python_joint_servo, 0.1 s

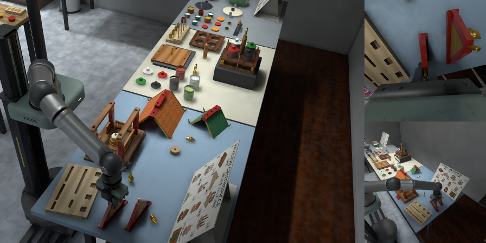R joints 57 64 44 61 -41 69 -95, 579 -404 942, 0 0 -100, 98 -20 0, 12. Torso joints 576. Base. Camera 990 -1183 2149, -17 73 -66, 95 31 10
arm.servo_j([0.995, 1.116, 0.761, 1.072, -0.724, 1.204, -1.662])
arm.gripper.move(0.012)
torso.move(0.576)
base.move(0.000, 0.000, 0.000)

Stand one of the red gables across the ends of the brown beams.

arm.servo_j([0.998, 1.096, 0.766, 1.076, -0.715, 1.218, -1.664])
arm.gripper.move(0.000)
